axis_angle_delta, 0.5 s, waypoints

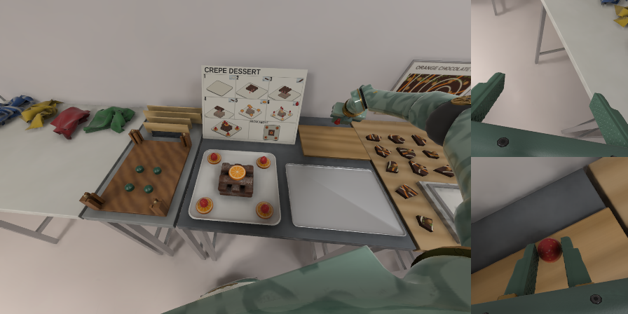R 602 -629 70, 45 -32 -83, -57 -82 1, 28. L 240 641 372, 58 50 -65, 65 -76 -1, 102. Base. Head -15 50. Camera 127 -20 549, 62 -17 -77, -26 -97 0

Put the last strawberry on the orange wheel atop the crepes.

right position: -5.2 17.0 1.9; rotation: 0.68 0.39 -0.62 0.7; gripper: 2.8
left position: 0.0 0.0 0.0
base: 0.0 0.0 0.0
